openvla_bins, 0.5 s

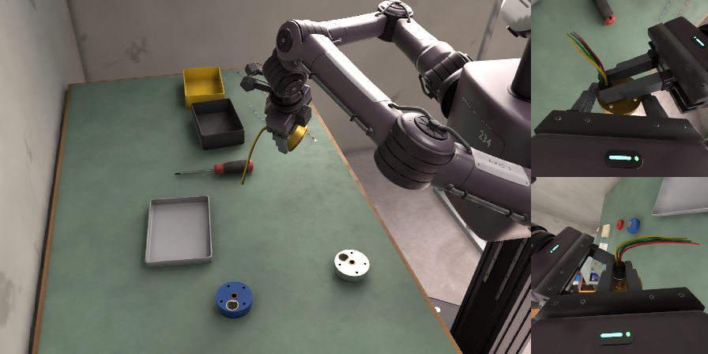R 33 -97 1094, -11 88 -46, -43 38 82, 19. L 59 -95 1106, 12 45 88, 50 -79 34, 72. Camera 815, 1 -78 -63

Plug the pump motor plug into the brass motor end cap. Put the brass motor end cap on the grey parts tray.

130 130 129 130 128 128 66 128 128 128 128 128 128 143
